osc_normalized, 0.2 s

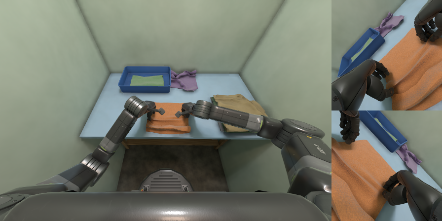R 460 -121 16, -1 0 -100, 97 23 -1, 1, tips 16 43 122, 20 59 125, 4 59 125, -13 54 122, -27 56 109. L 450 84 41, -4 1 -100, -98 21 4, 38, tips 15 -21 125, 21 -73 125, 4 -73 126, -13 -74 122, -27 -76 109. Base. Head 0 52. Camera 79 0 592, 59 0 -80, 0 -100 0

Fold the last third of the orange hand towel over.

[0.000, 0.000, 0.000, 0.000, 0.000, 0.000, 1.00, 0.000, 0.000, 0.000, 0.000, 0.000, 0.000, 0.000, 0.000, 0.000, 0.000, 0.000, 0.000, 0.000, 0.000, 0.000, 0.000, -0.001, -0.004, 0.000, 0.000, 0.000, 0.17, 0.000, 0.000, 0.000, 0.000, 0.000, 0.000, 0.000, 0.000, 0.000, 0.000, 0.000, 0.000, 0.000, 0.000, 0.000, 0.000, 0.000, 0.000, 0.000, 0.000]
